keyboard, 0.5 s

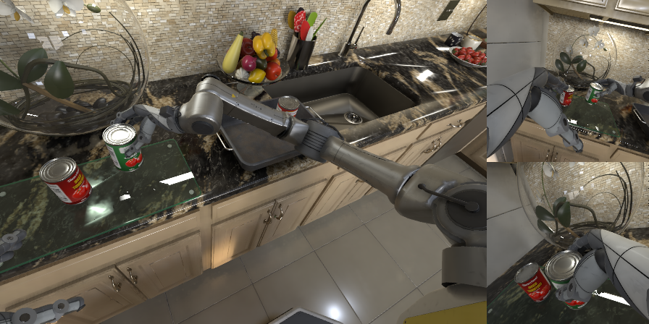R -257 467 430, -68 60 -42, -58 -9 81, 68, tips 12 9 134, 25 93 136, 7 94 135, -11 91 132. L -224 361 90, 32 65 69, 82 18 -54, 104, tips 9 10 133, 25 -112 135, 6 -113 135, -11 -113 131. Camera 619, 8 77 64, 99 -11 0

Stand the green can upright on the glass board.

R> a32 f31 s19 q1 x15 thumb 0 -1 1 index 0 1 0 middle 0 1 0
